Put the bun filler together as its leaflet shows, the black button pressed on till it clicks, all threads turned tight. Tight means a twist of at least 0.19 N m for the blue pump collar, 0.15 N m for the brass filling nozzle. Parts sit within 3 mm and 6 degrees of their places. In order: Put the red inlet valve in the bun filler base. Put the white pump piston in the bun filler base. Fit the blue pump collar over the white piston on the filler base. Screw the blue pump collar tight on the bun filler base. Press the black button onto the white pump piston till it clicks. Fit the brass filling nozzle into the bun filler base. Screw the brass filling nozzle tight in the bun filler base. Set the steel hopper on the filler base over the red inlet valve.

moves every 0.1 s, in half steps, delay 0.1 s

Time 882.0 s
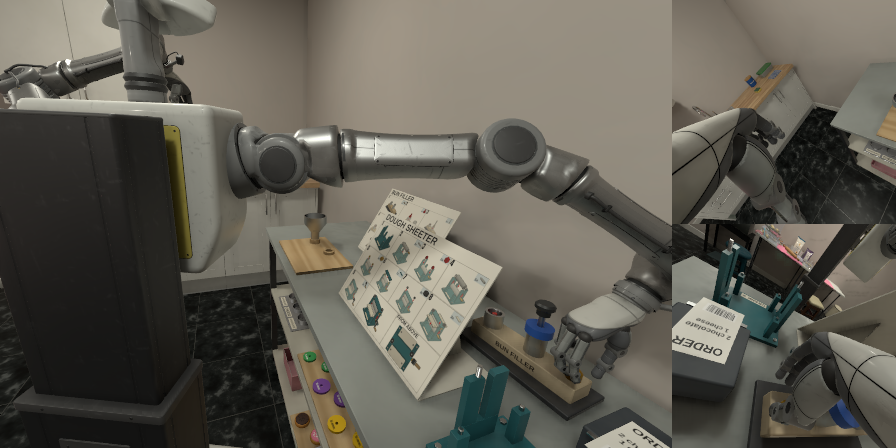C517 R618593359501600499400501499033t514526634i526575635m507575635r490542575e571503379 L365487531500600500492500400104t509510633i525388635m507387635r489387631e291477469

R487434503502494502500r500501497
R484456507500484502500r499502497
R486476507500472502500
R488486508500464502500r500501499
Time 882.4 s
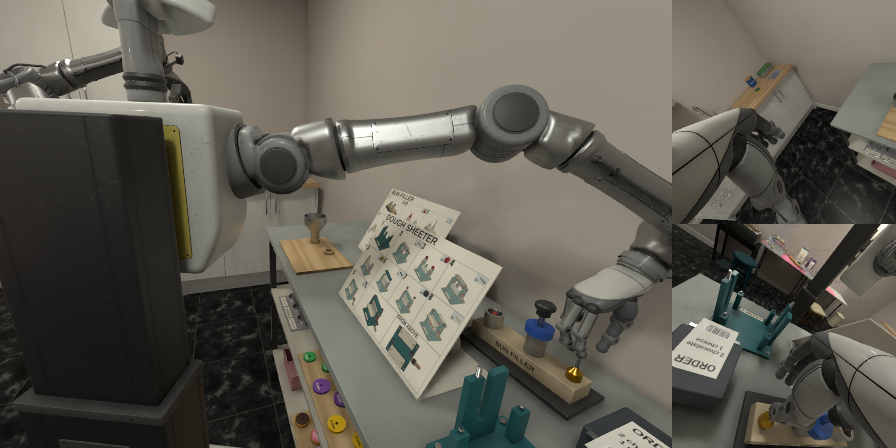C517 R616581360501600499400501490033t514526634i526575635m507576635r489543572e569490380 L365487531500600500492500400104t509510633i525388635m507387635r489387631e291477469

R488490508500462500500r500501500
R488488509500464500500
R488486509500464500500
R492484508500464500500
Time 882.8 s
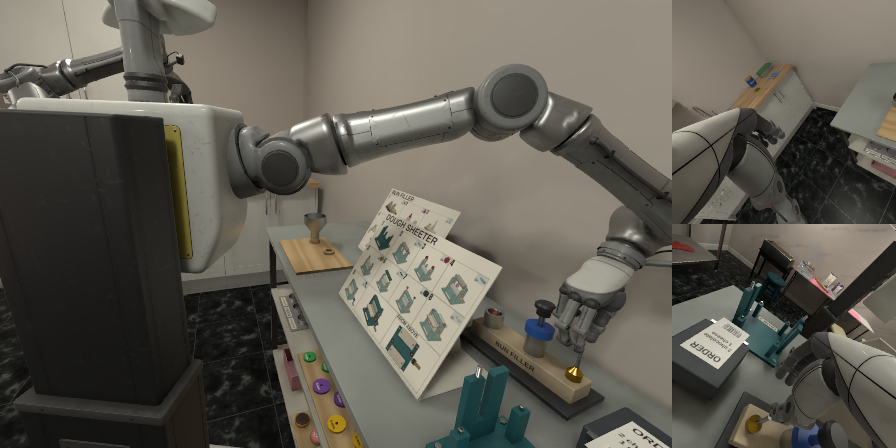C517 R614579362501600500407500464033t514526634i526575635m507576635r489544571e567482381 L365487531500600500492500400104t509510633i525388635m507387635r489387631e291477469

R496484509500464500500
R500484508500464502500
R505486507500464502500
R509488506500464500500
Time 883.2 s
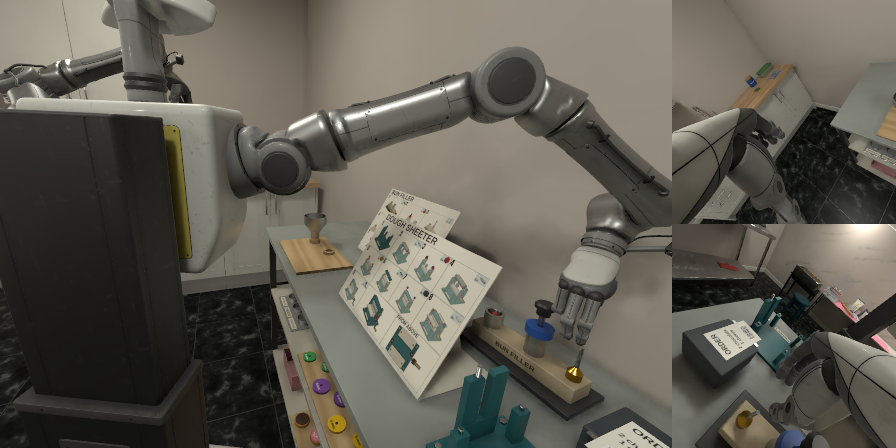C517 R614576365500600500420500439033t514526634i526575635m507576635r489544571e565475381 L365487531500600500492500400104t509510633i525388635m507387635r489387631e291477469

R511488505500464500500
R512490503500464500500
R514494501500464500500
R513500499500464500500
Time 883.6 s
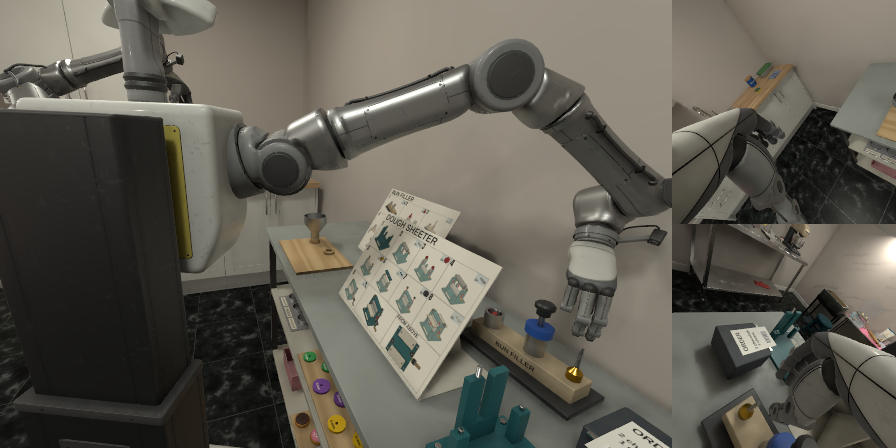C517 R616574366500600500440500420033t514526634i526575635m507576635r489544571e564472381 L365487531500600500492500400104t509510633i525388635m507387635r489387631e291477469

R510506500500464500500
R506512499500464498500
R502514498500464498500
R500514498500464500500
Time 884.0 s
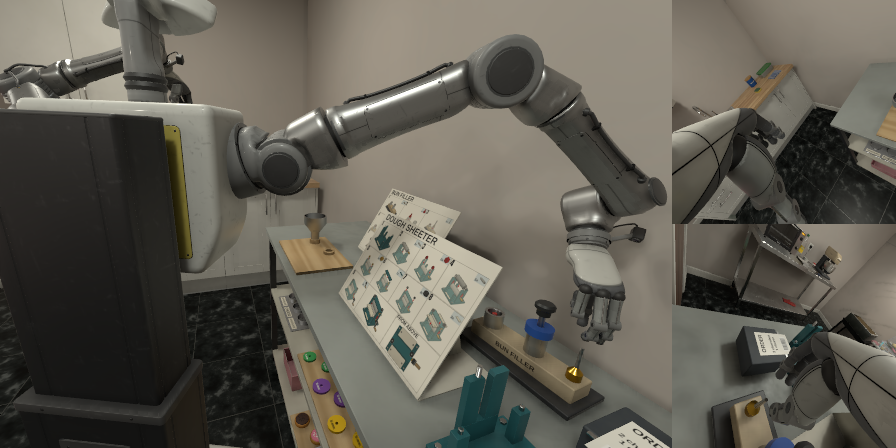C517 R619577366500600500464500407033t514526634i526575635m507576635r489544571e563470381 L365487531500600500492500400104t509510633i525388635m507387635r489387631e291477469

R498514498500466500500
R498514498500468498500
R498512500500474498500
R498508500500482500500
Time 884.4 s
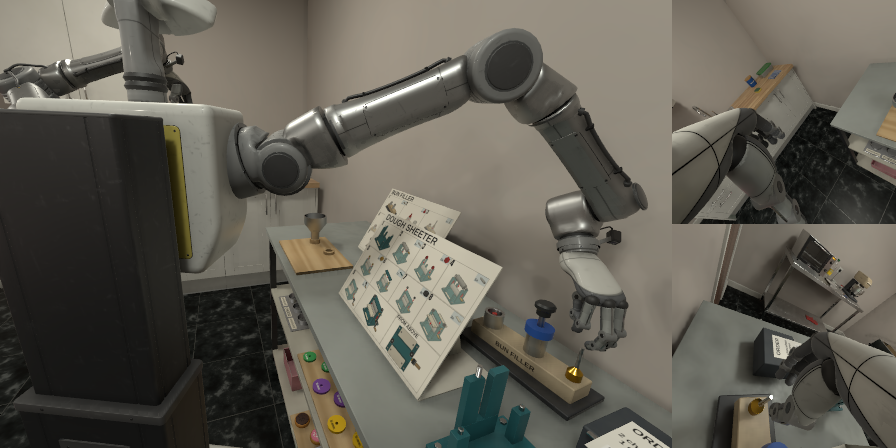C517 R619580366500600500488500401033t514526634i526575635m507576635r489544571e562468381 L365487531500600500492500400104t509510633i525388635m507387635r489387631e291477469

R498504498500490500500
R498502498500494500500
hold
hold
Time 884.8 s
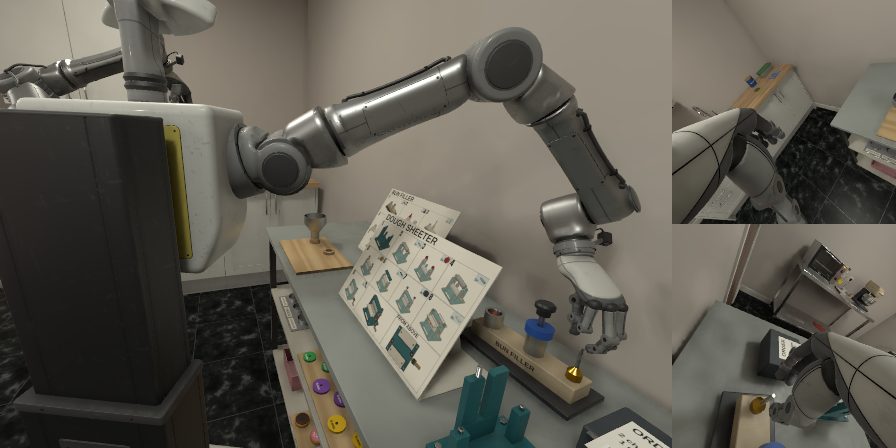C517 R619581366500600500496500400033t514526634i526575635m507576635r489544571e562468381 L365487531500600500492500400104t509510633i525388635m507387635r489387631e291477469

R497500497t500501500
R498508498t500502500m500499500
R500520500t501508499i499497500m500496499r500500499
R500536500t500502500i499500500m500499500r500499500
R498546498t500499500i500499500m500499500r500499500
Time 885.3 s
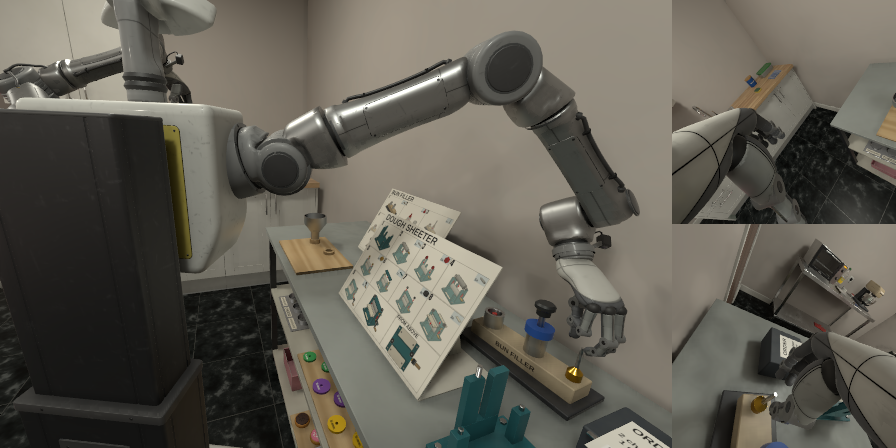C517 R619584366500600500496500400030t515528634i526575635m507574635r489544571e563470382 L365487531500600500492500400104t509510633i525388635m507387635r489387631e291477469

R497552497r500500501
R498550498
R498540500r500501500
R496532499
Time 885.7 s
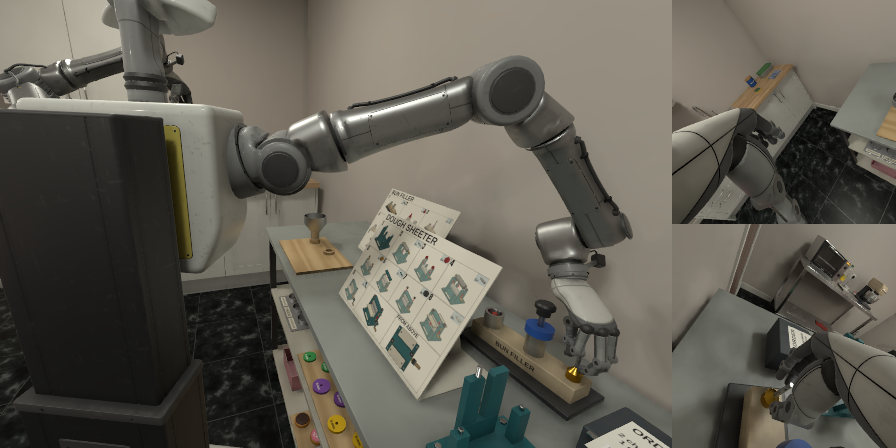C517 R620595366500600500496500400030t515528634i526574635m507574635r489543572e566478383 L365487531500600500492500400104t509510633i525388635m507387635r489387631e291477469

R496522499
R498512498
R498504498
hold
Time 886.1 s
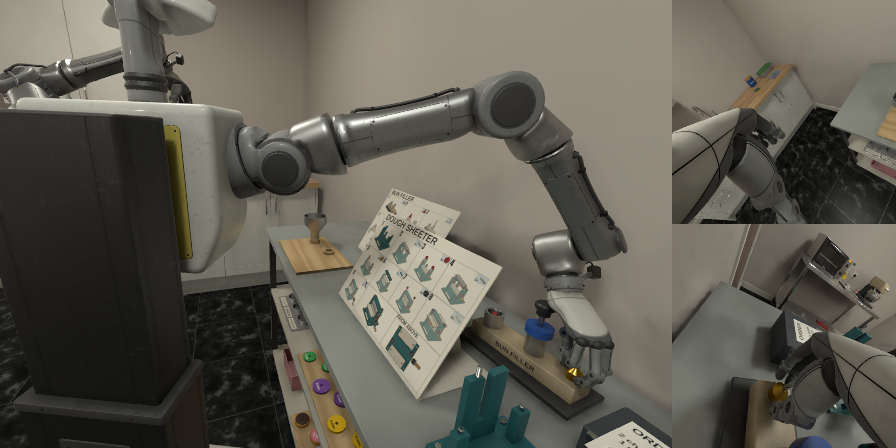C517 R619600366500600500496500400030t515528634i526574635m507574635r489544571e567482384 L365487531500600500492500400104t509510633i525388635m507387635r489387631e291477469

hold
R498498500500502500500t500502500i500499500m500499500
R498498500500504500500t501505500i500496500m500495500
R498498498500504500500i500496500
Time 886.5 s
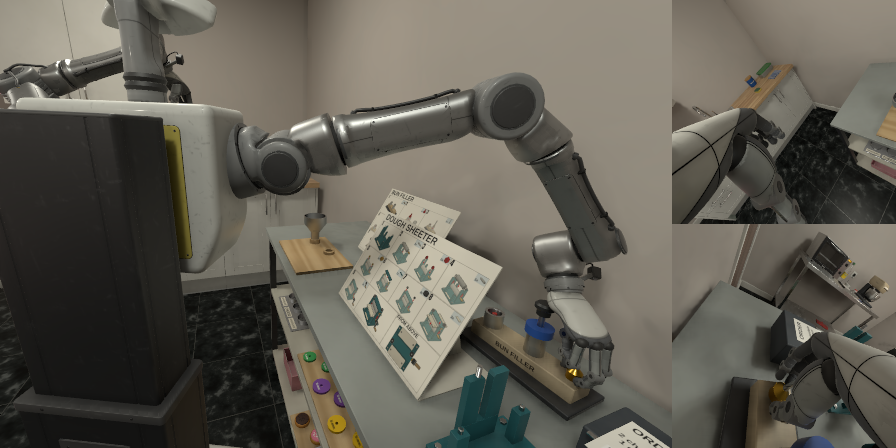C517 R619601366500600500495500400029t515528634i526573635m507573635r489544571e568482384 L365487531500600500492500400104t509510633i525388635m507387635r489387631e291477469

R498498498500504500500t501504500i500495500m500495500
R498498498500504500500t500499500i500495500m500495500
R498496498500506500500i500495500m500495500
R498496498500508500500i500495500m500501500
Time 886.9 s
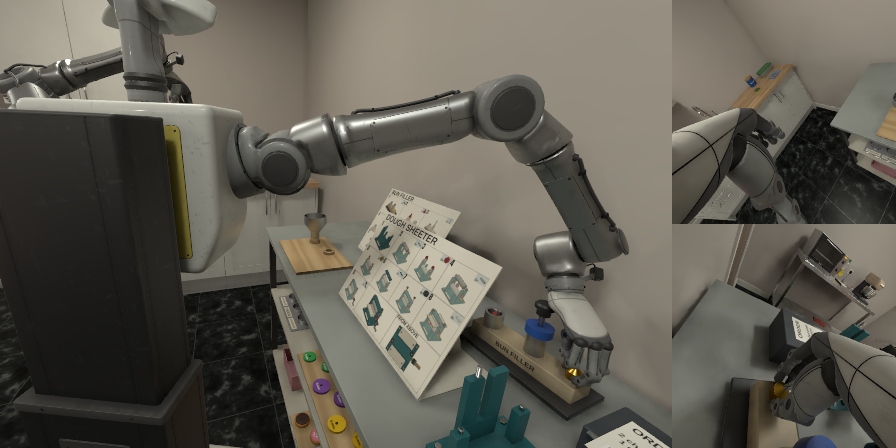C517 R619601366500600500491500400021t515531634i526568636m507568636r489544571e568483384 L365487531500600500492500400104t509510633i525388635m507387635r489387631e291477469

R498498500500510498500t501509498i499498499m500497498
R498498500500516498500t502521494i498493497m500491496r500500497
R498498500500524500500t503525492i498491496m500488495
R498498498500532500500t502523492i498490496r500500497
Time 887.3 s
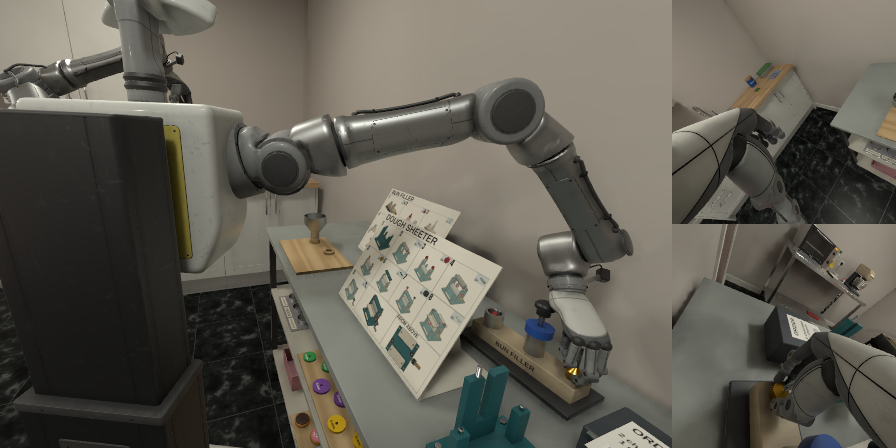C517 R619601366500600500481500402018t516533634i526567635m507567635r489544570e568484384 L365487531500600500492500400104t509510633i525388635m507387635r489387631e291477469

R498498498502536500500t502525491i498489496m499487494r500500497
R498498498502536500500t503528489i498487495m498485493r500500497
R496498499500536500500t503531488i497486495m498483492r500500497
R496496499500534500500t503530488r500501497
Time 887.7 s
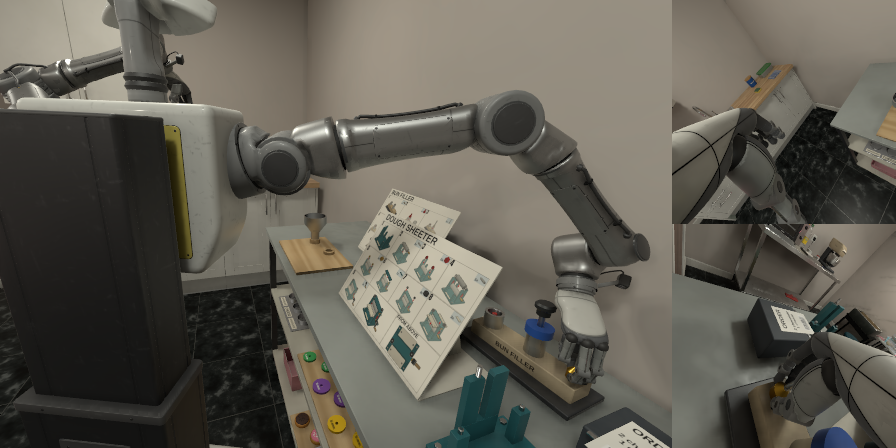C517 R620601366500600500457500410016t516534634i526566635m506567635r489544566e569489384 L365487531500600500492500400104t509510633i525388635m507387635r489387631e291477469

R497496497500528500500t503530488m500485493r500501497
R497496497500518500500t503530488r500501497
Rt503530487r500501497
Rt503531487
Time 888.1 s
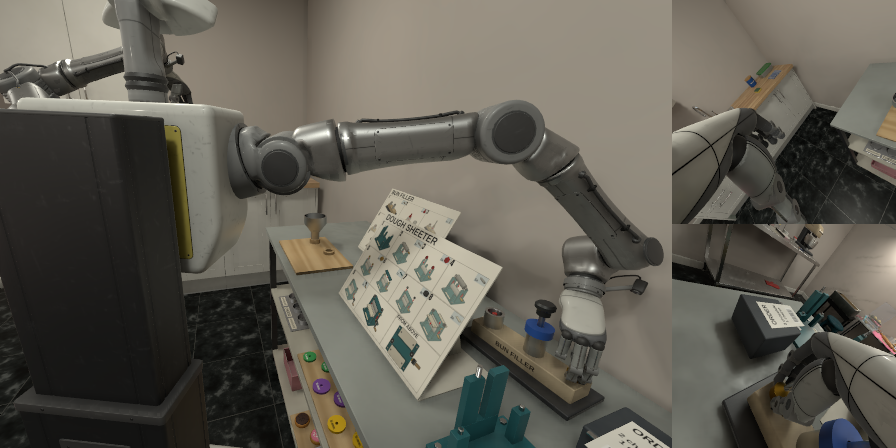C517 R620601366500600500442500418016t516533634i526565635m506567635r489545562e570493384 L365487531500600500492500400104t509510633i525388635m507387635r489387631e291477469

Rt503531487r500501498
Rt503533486i497486495m499483492
R496496499500510498500t504536484i497484494m499482491
R496496499500518498500t504536483
R496496499500522500500t504536483
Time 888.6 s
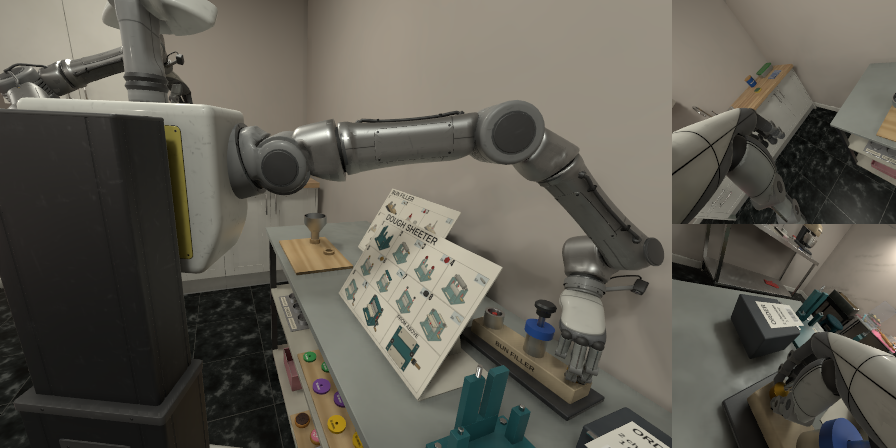C517 R620601366500600500441500420016t516534634i526565635m506567635r489546560e570493384 L365487531500600500492500400104t509510633i525388635m507387635r489387631e291477469

R496498499500524500500t504536483
R497496497502526500500t503536484
R496496499502524500500t503536484m500481491
R494496501500514500500t503535484i497486494m500480490e503512505
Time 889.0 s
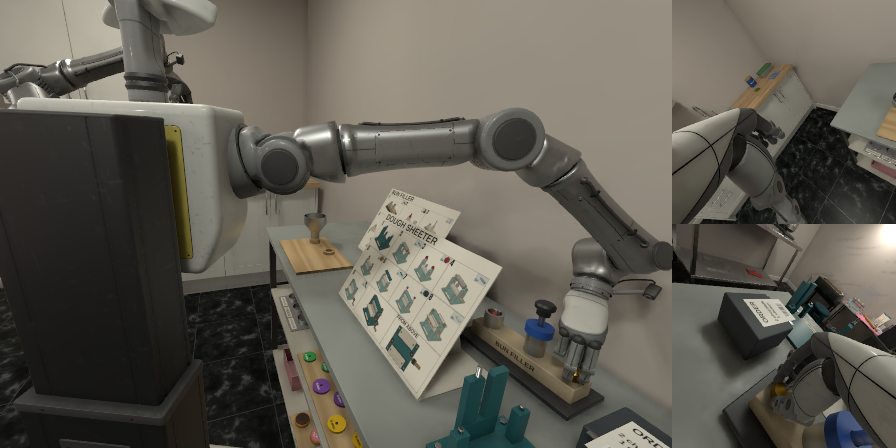C517 R620601366500600500428500430015t516534634i526564634m506568635r489546560e571496383 L365487531500600500492500400104t509510633i525388635m507387635r489387631e291477469

R494496501500506500500t503535484
Rt503536484i497487495
Rt503536484
Rt503536484
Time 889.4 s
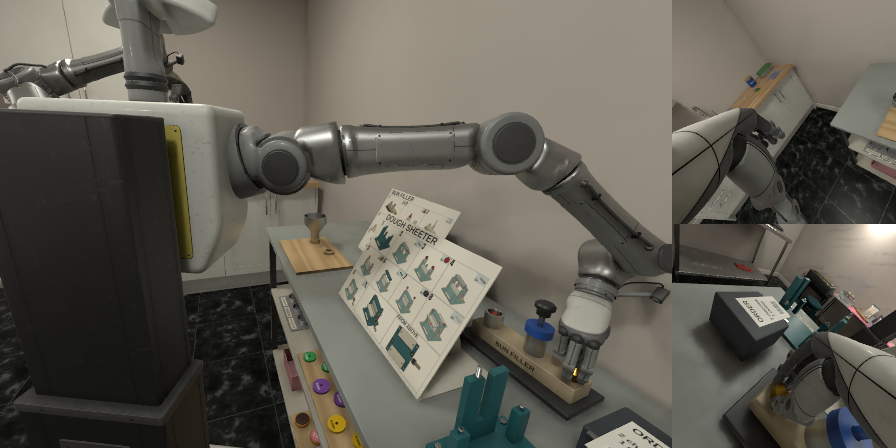C517 R620601366500600499424500435015t516534634i526563634m506568635r489546560e571498384 L365487531500600500492500400104t509510633i525388635m507387635r489387631e291477469

Rt503536484
Rt503536484
Rt503536484
R496496499500500500500t503536484
Rt503536484
Rt502536484
Rt502536484
Rt502531488i497489496m500482492
Rt500514496i499495498m500492497
Rt500499500i500501500m499500500
Rm499500500
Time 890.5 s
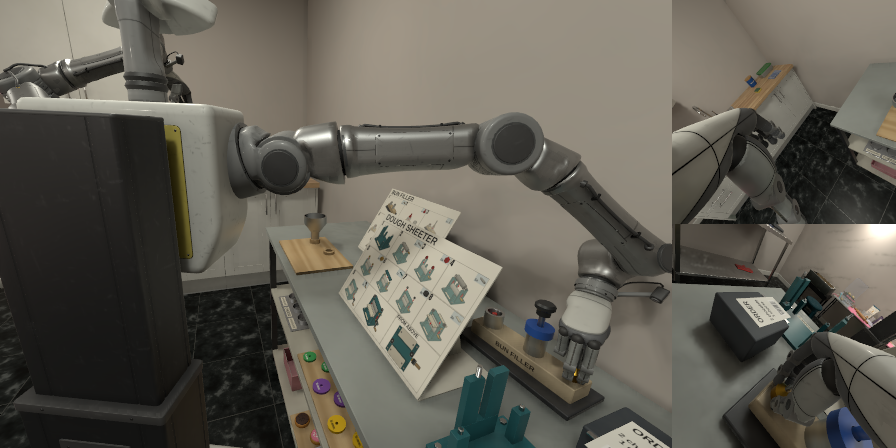C517 R620601366500600499424499434017t516533634i526564634m506568635r489546560e571498384 L365487531500600500492500400104t509510633i525388635m507387635r489387631e291477469

Ri500501500m500501500
R498498500t500501500i500501500
Rt500499500i500502500m500502500
Rt499495499i500506500m500506499r500499502
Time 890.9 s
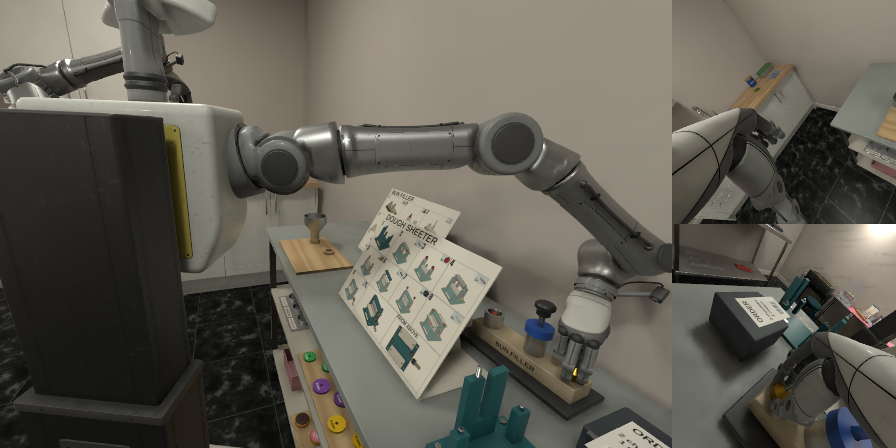C517 R620601366500600499424499435020t515531634i527566635m506570636r489546560e571498384 L365487531500600500492500400104t509510633i525388635m507387635r489387631e291477469

Ri499508500r500499506
Rt500497500m501503500r500498508
Ri499503501m501500501r500498507
Rt500501501r500499505
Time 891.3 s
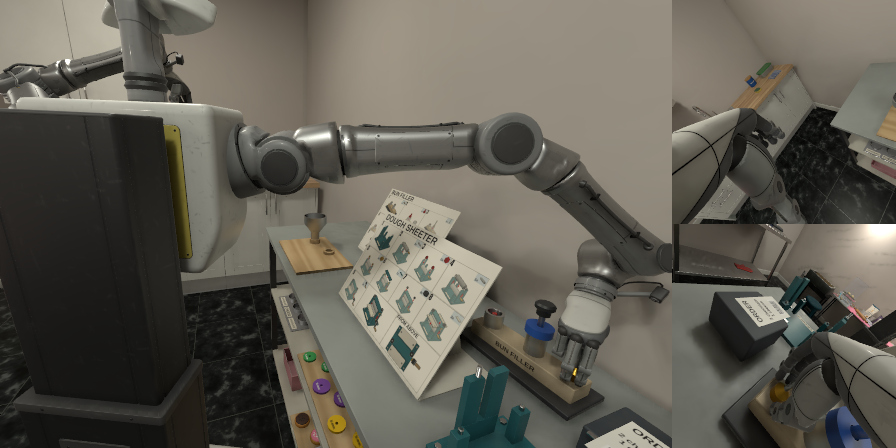C517 R620601366500600499424500435031t515527634i526574635m507575635r489544567e571498384 L365487531500600500492500400104t509510633i525388635m507387635r489387631e291477469

Rm500499500r500500503
Rr500500502
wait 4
R498498500
hold
hold
R496498501502494500500
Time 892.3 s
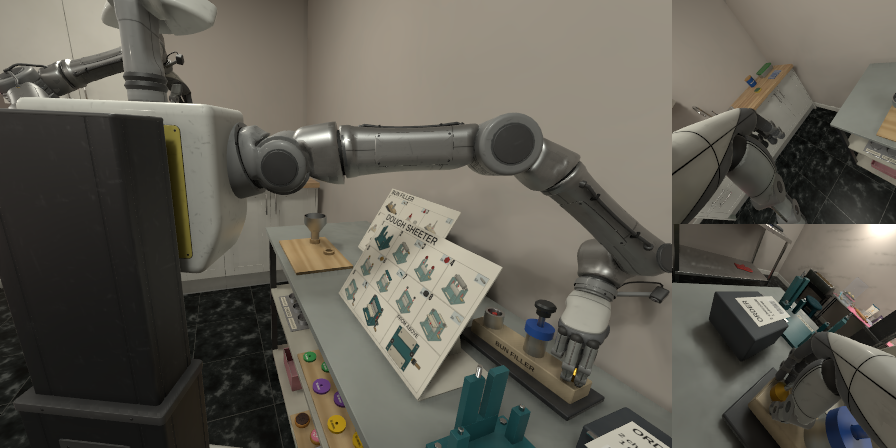C517 R620601366500600499424500435030t515528634i525574636m507574635r489543571e571498384 L365487531500600500492500400104t509510633i525388635m507387635r489387631e291477469

R495498503502486500500
R496498501500482498500
R497498497500476498500
R495498495500446500500
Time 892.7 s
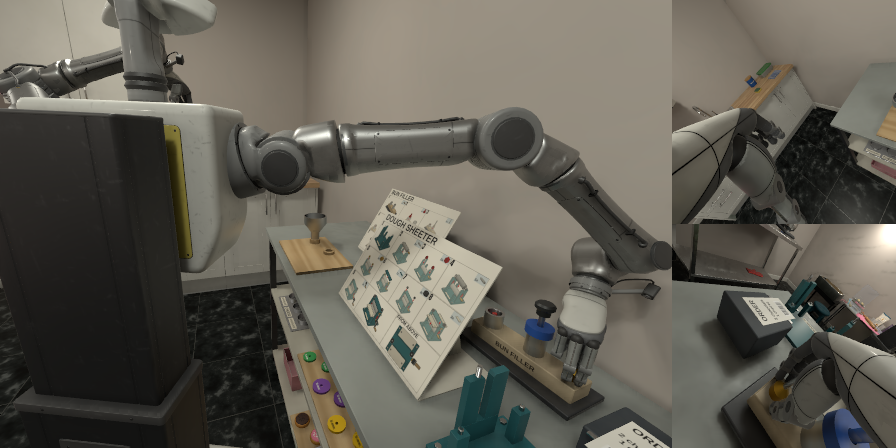C517 R619601367500600500432500427030t515528634i525574636m507574635r489543571e571496384 L365487531500600500492500400104t509510633i525388635m507387635r489387631e291477469

R497496497500416500500
R498496500500400500500
R496496499500404500500
R496496499500440500500
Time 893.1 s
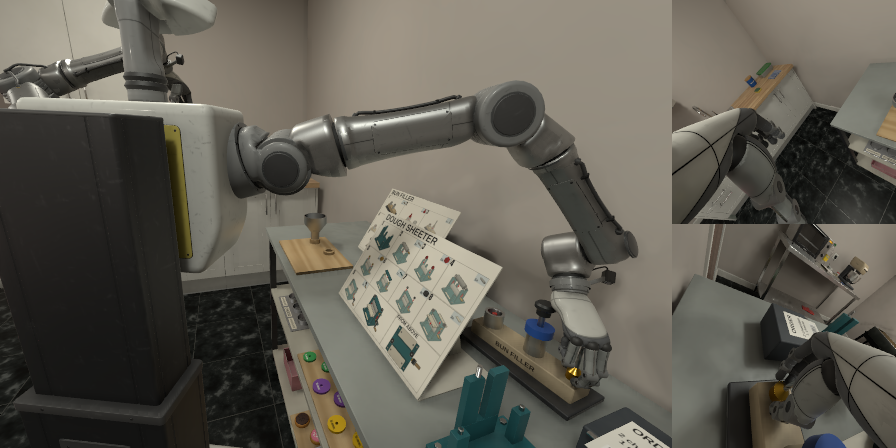C517 R619601366500600501487501401030t515528634i525574636m507574635r489543571e568485384 L365487531500600500492500400104t509510633i525388635m507387635r489387631e291477469

R498498500500478500500
hold
hold
hold
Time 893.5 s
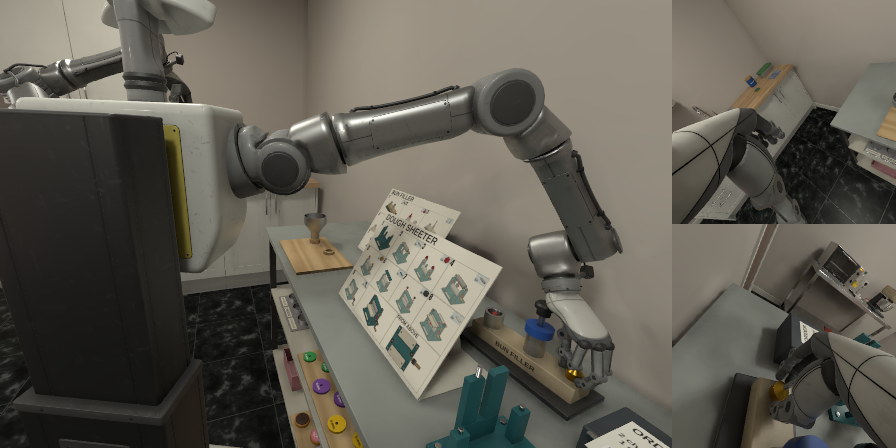C517 R619601367500600500505500400030t515528634i525574636m507574635r489543571e567481383 L365487531500600500492500400104t509510633i525388635m507387635r489387631e291477469

hold
R497496497
hold
hold
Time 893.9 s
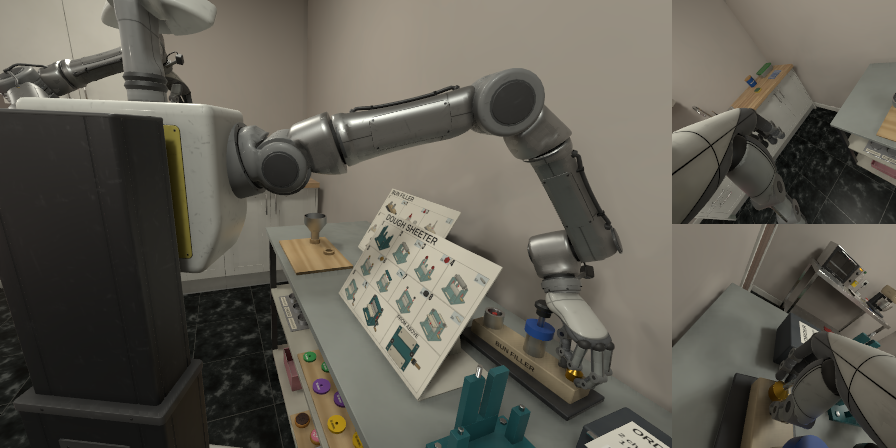C517 R619601366500600500504500400030t515528634i525574636m507574635r489543571e567481383 L365487531500600500492500400104t509510633i525388635m507387635r489387631e291477469

R498498498
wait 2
R497496497500502498500t501504500i500496500m500496500
R498498498500504500500t501505500i500494500m500495500
R498498498500506500500t501505500i500494500m500495500
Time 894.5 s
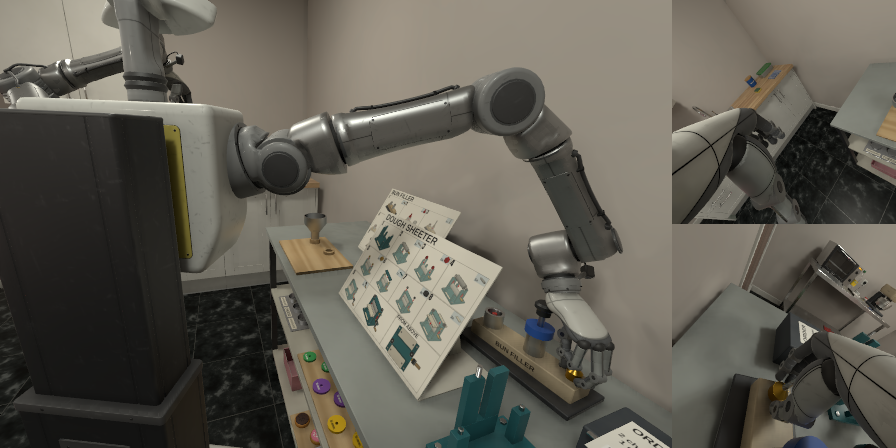C517 R619601366500600500503500400026t515529634i525572636m507572635r489543571e567481383 L365487531500600500492500400104t509510633i525388635m507387635r489387631e291477469

Rt500502500i500494500m500495500
R498498498500504500500t500499500i500498500m500495500
R498498498500506500500m500495500
R498498500500510500500t501506499i500495499m500498499
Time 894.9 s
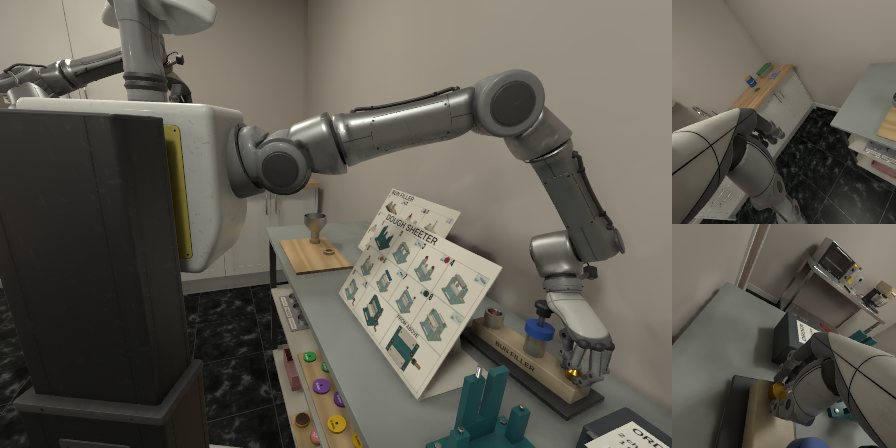C517 R619601366500600500500500400021t515530635i526568636m507567636r489543571e567481383 L365487531500600500492500400104t509510633i525388635m507387635r489387631e291477469

R498498500500514500500t502518495i499490497m500494497r500500498
R498498500500522500500t503524493i498488496m499492495r500500497
R498498500500532500500t502522493m499491496r500500497
R498498500500544500500t502522493i498488496m499490496r500500497
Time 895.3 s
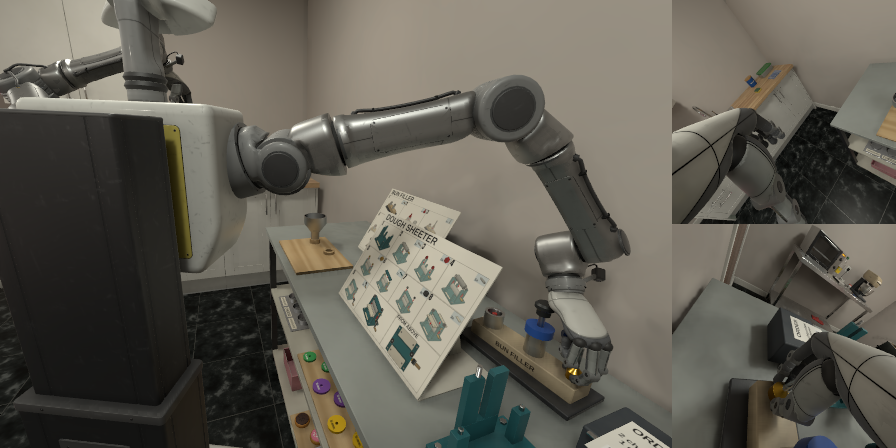C517 R619601366500600500486500401017t516532634i526566636m507566635r489543569e568483384 L365487531500600500492500400104t509510633i525388635m507387635r489387631e291477469

R498498500500554498500t502524492i497487496m500490496r500500497
R500498498500556498500t503527491i497485495m500490496r500500497
R500498498500556500500t503529489i496483494m500489495r500501497
R500498498502550500500t503529489r500501497
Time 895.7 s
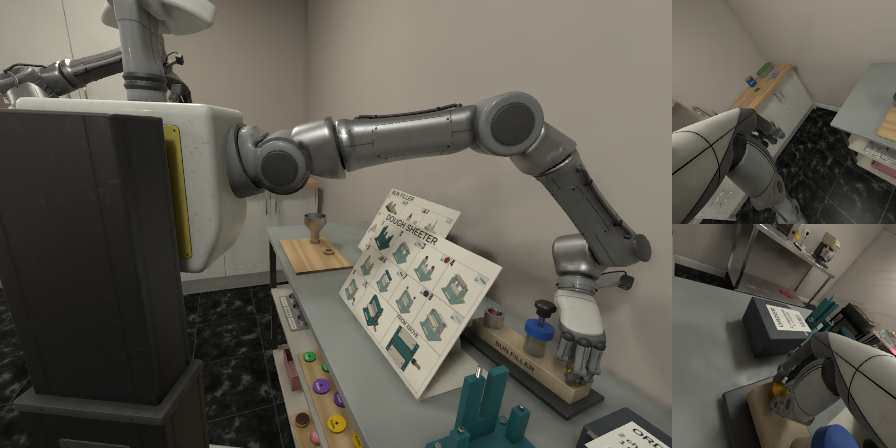C517 R619601366500600500450500413016t516533634i527565636m507565635r489544565e569489384 L365487531500600500492500400104t509510633i525388635m507387635r489387631e291477469

R498498498502538500500t503529489i496485494m499487494r500501497
R496498499500522500500t503529489r500501497
Rt503529489
Rt503529489r500501499
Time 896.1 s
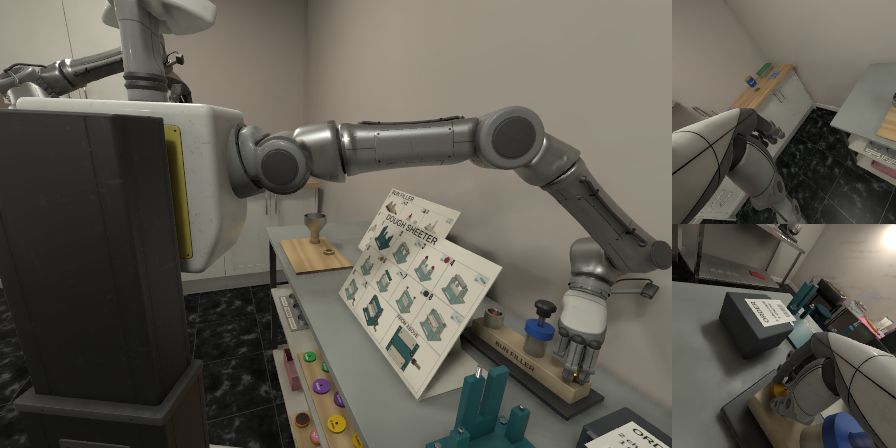C517 R619601366500600500432500427016t516533634i527565636m506566635r489545561e570495384 L365487531500600500492500400104t509510633i525388635m507387635r489387631e291477469

Rt503529489r500502499
Rt502522492i497489496m500490495r500501500
Rt501508498i499496499m500496499
Rt500499500i500501500m500501500r500499501
Rr500499500
Rm500501500
Rt500500499i499500500m500501500
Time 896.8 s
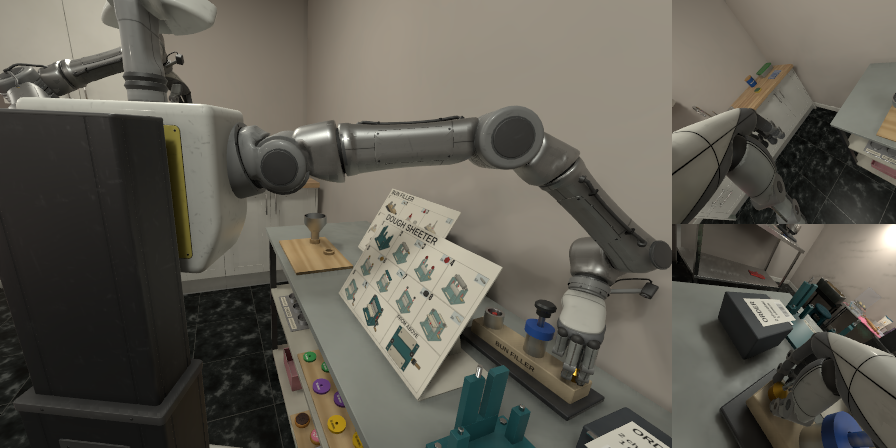C517 R619601367500600500432500427020t515531635i527567636m506567635r489546561e570495384 L365487531500600500492500400104t509510633i525388635m507387635r489387631e291477469

Rt500498500i500502500m500503500
Rt499494500i499508499m500507500r500499503
Rt499495500i499508499r500499506
Rt500498500i499505500m501503500r500498508
Rt500501500i499501500r500499506
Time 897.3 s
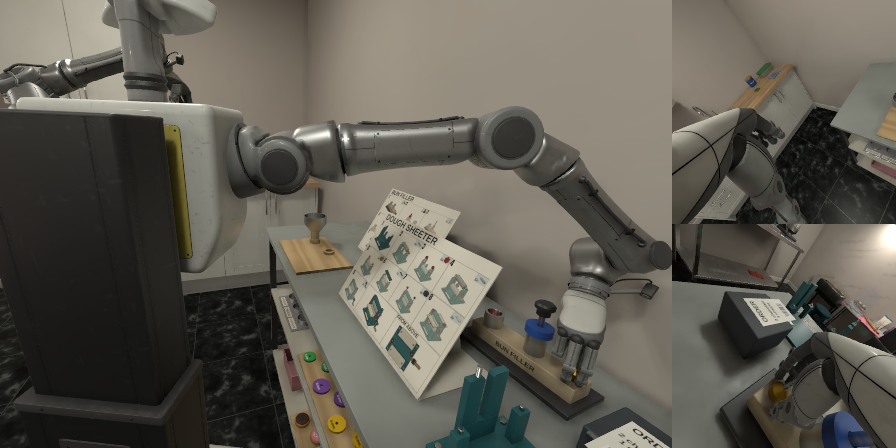C517 R619601367500600500431500427032t514526634i526575635m506574635r489544565e570495384 L365487531500600500492500400104t509510633i525388635m507387635r489387631e291477469

Ri499499500r500499505
hold
Rt500501500i500499500
hold
R498494498t500499500i500501500m500502500
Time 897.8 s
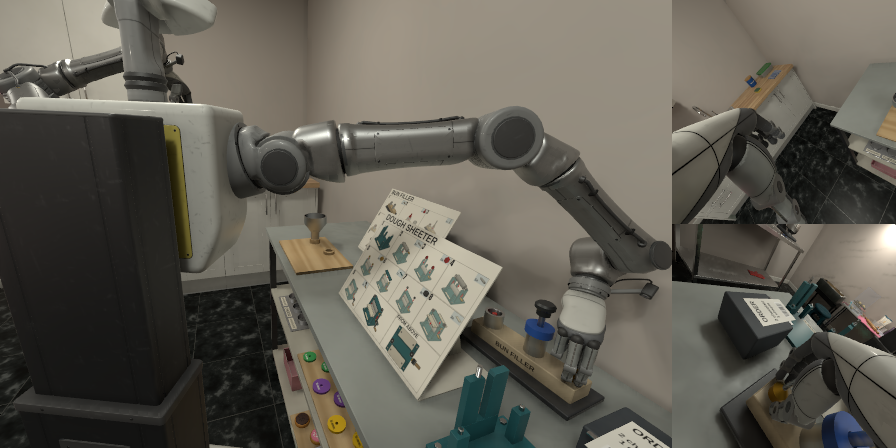C517 R619601367500600500431500427030t515527634i525574635m507573635r489543571e570495384 L365487531500600500492500400104t509510633i525388635m507387635r489387631e291477469

R498482498t500498500i500502500
R498466498
R498436500
R496412501
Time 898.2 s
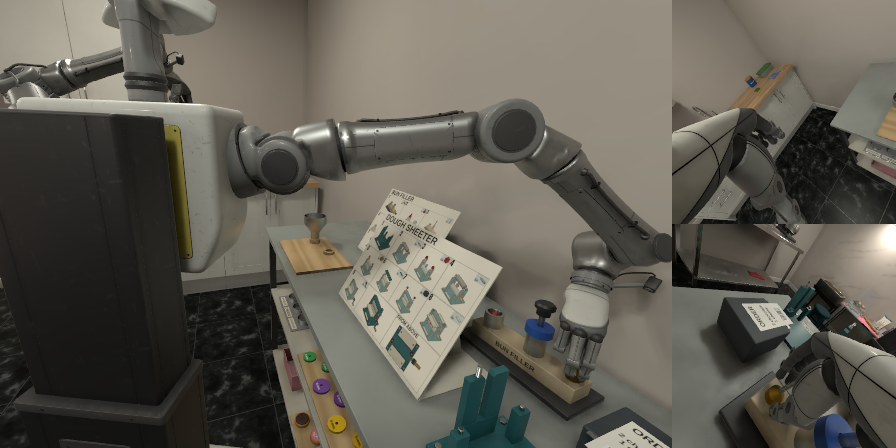C517 R619596366500600500431500427033t514526634i526576635m507575635r489543571e570492384 L365487531500600500492500400104t509510633i525388635m507387635r489387631e291477469

R492398508
R485400521
R476414542500502500500
R465426562
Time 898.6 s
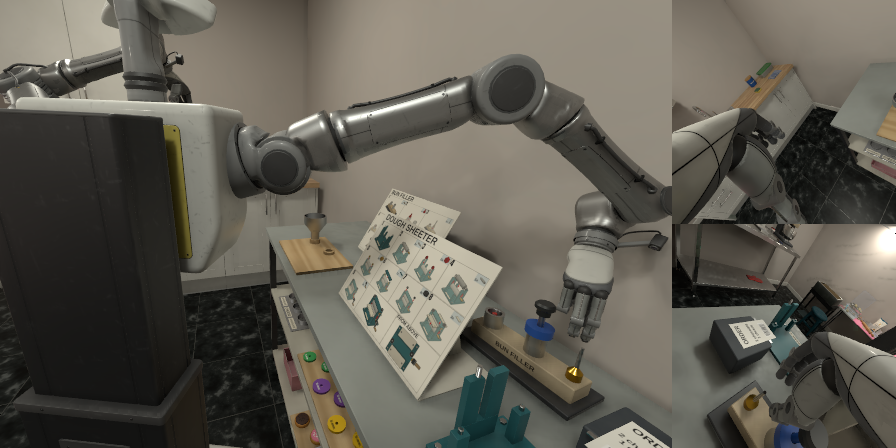C517 R617575370501600500431500427034t514526634i526576635m507575635r489543571e566477383 L365487531500600500492500400104t509510633i525388635m507387635r489387631e291477469

R458440577e479456491
R454452586
R453462590502506502500
R452466592502512502500
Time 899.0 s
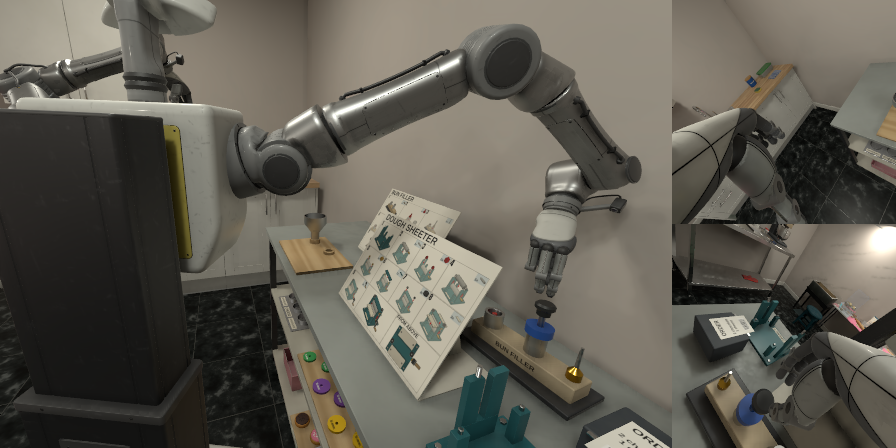C517 R609563387501600500431500428034t514526634i526576635m507575635r489543571e561466381 L365487531500600500492500400104t509510633i525388635m507387635r489387631e291477469

R449472595502516502500
R448476595500520500500
R446478594500524500500
R446478594502526502500
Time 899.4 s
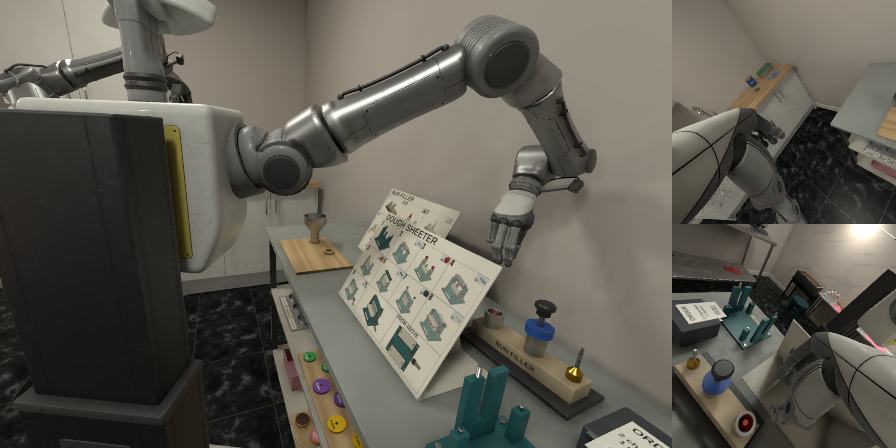C517 R598557407501600499422500437034t514526634i526576635m507575635r489543571e560463382 L365487531500600500492500400104t509510633i525388635m507387635r489387631e291477469

R446478594503526503500
R444480594502524502500
R442482591502524500500
R442482591502524500500
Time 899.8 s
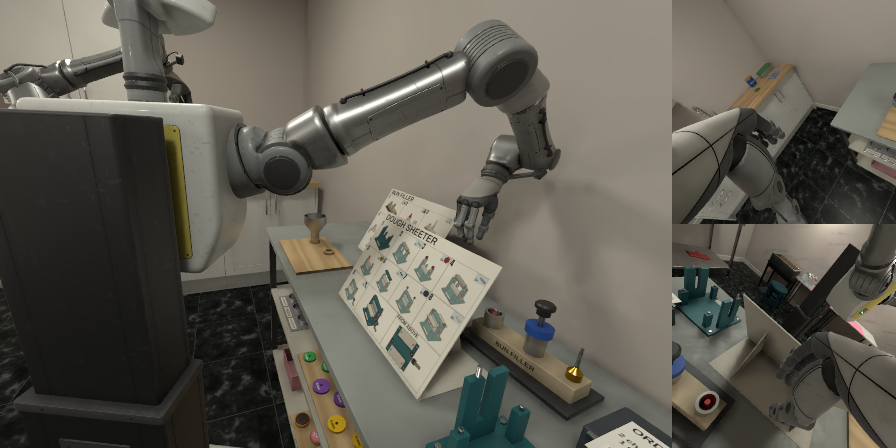C517 R587553428501600499412500452034t514526634i526576635m507575635r489543571e561466383 L365487531500600500492500400104t509510633i525388635m507387635r489387631e291477469

R440482593502526502500
R440482593502526502500
R440482593502524500500
R438484592502524500500
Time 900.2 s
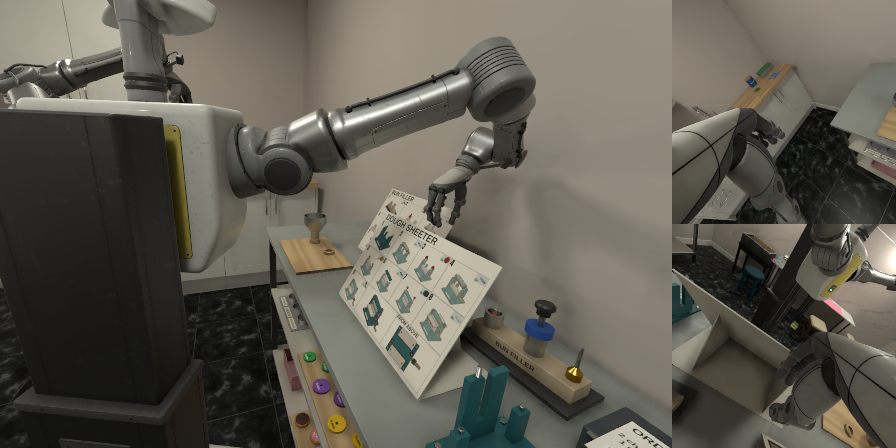C517 R574549447501600499405500469034t514526634i526576635m507575635r489543571e564472387 L365487531500600500492500400104t509510633i525388635m507387635r489387631e291477469

R436484592502526502500
R436486592502526502500
R436486590504526501500
R436486590504526501500
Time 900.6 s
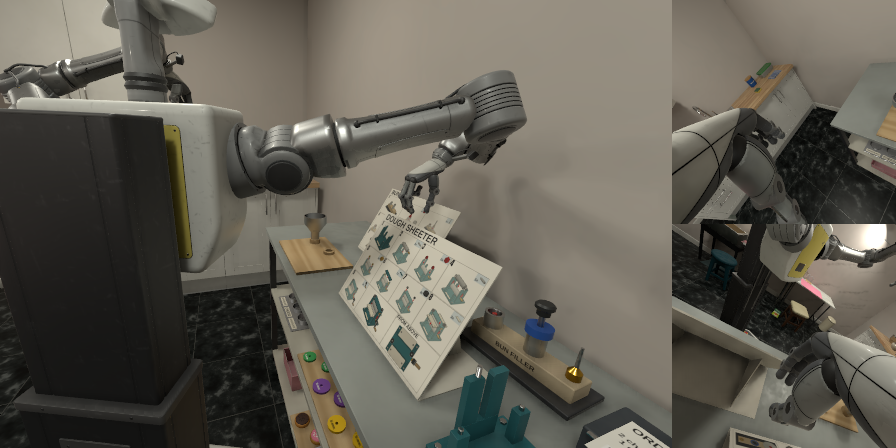C517 R562546467501600499401501486034t514526634i526576635m507575635r489543571e568482393 L365487531500600500492500400104t509510633i525388635m507387635r489387631e291477469

R434484590502524500500e509552560
R434486592502524502500e505550569
R432486591502524502500
R432488591502526500500
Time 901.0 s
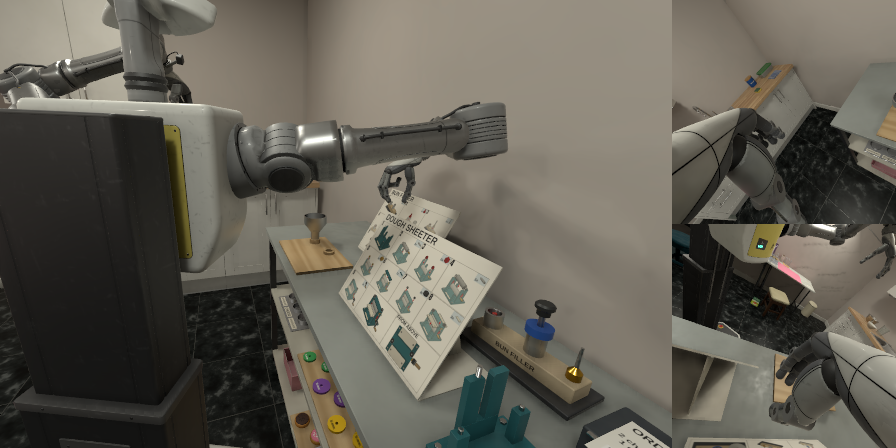C517 R548543486500600499400500504034t514526634i526576635m507575635r489543571e570492404 L365487531500600500492500400104t509510633i525388635m507387635r489387631e291477469

R430488589502526500500
R430488589502524500500
R429488586502524500500
R428488588504524501500
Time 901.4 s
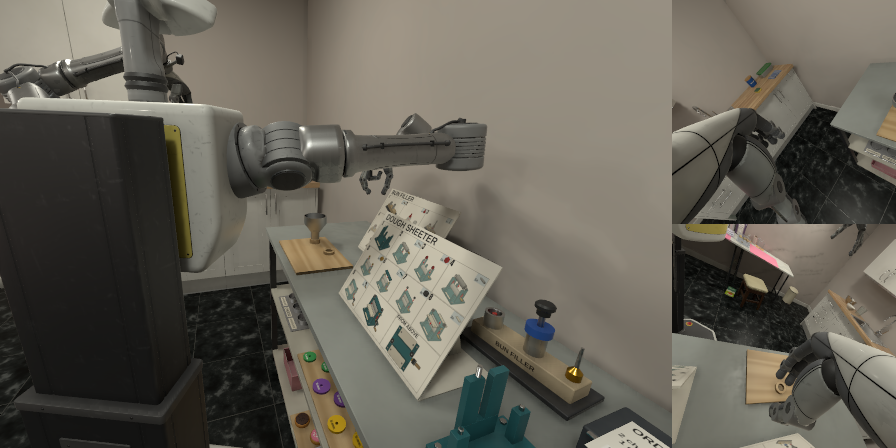C517 R534541506501600498402501522034t514526634i526576635m507575635r489543571e568500419 L365487531500600500492500400104t509510633i525388635m507387635r489387631e291477469

R428490588504524501500
R427492586502526500500
R425492585502526500500
R425492585502524500500
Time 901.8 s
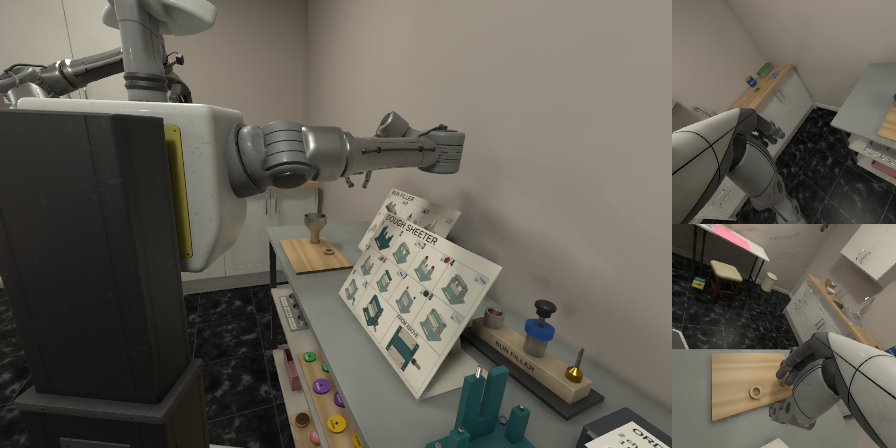C517 R520539524500600499408501539034t514526634i526576635m507575635r489543571e563503435 L365487531500600500492500400104t509510633i525388635m507387635r489387631e291477469

R424492583502522500500
R424496583502520500500
R424500583504514501500
R424510581
